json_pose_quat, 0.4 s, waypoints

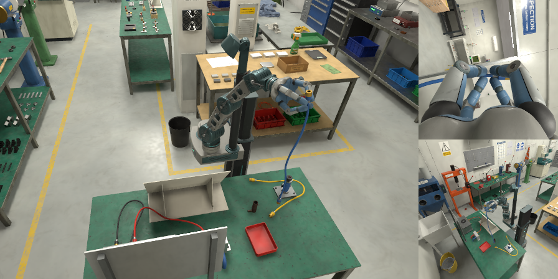R -114 667 755, -25 96 12, 81 14 57, 15, tips 0 -16 155, 17 0 156, 0 17 156, -15 0 154. Base. Camera 401 1364 1271, -19 -73 -66, -98 22 4
{"arm": {"position": [-0.114, 0.667, 0.755], "rotation": [0.426, -0.227, -0.623, -0.615], "gripper": 0.015, "thumb": [0.000, -0.016, 0.155], "index": [0.017, 0.000, 0.156], "middle": [0.000, 0.017, 0.156], "ring": [-0.015, 0.000, 0.154]}, "base": [0.000, 0.000, 0.000]}

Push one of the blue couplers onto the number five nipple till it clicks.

{"arm": {"rotation": [0.426, -0.228, -0.623, -0.616], "gripper": 0.000, "thumb": [0.000, -0.007, 0.150], "index": [-0.001, 0.000, 0.146], "middle": [0.000, -0.001, 0.146], "ring": [0.000, 0.000, 0.146]}, "base": [0.008, 0.000, 0.000]}
